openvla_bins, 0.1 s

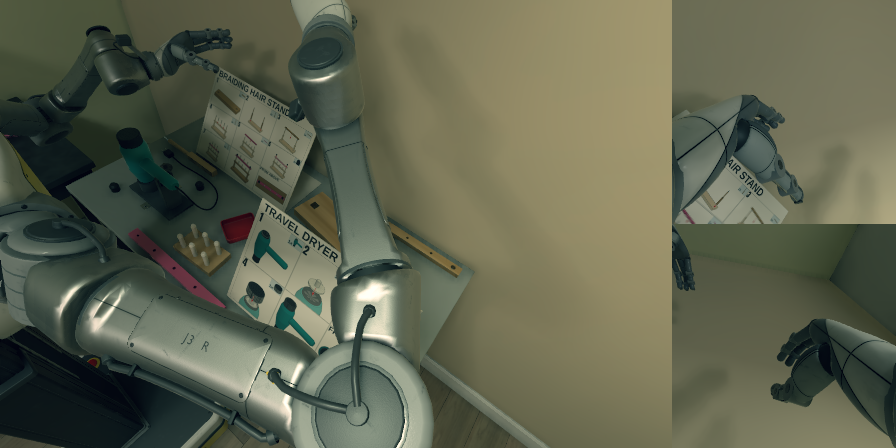R 5 -341 540, 43 -48 77, -57 -80 -18, 37, tips 14 24 134, 25 77 135, 7 78 135, -11 43 71. L -283 -422 840, 99 10 2, -8 86 -51, 104, tips 9 10 133, 25 -112 135, 7 -113 135, -11 -113 131. Base. Camera 861, 11 -61 -78

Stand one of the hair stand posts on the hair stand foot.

125 136 135 121 132 118 94 128 128 128 128 128 128 128 128 128 128 128 128 128 128 128 128 128 128 255 128 128 128 128 128 128 128 128 128 128 128 128 128 128 128
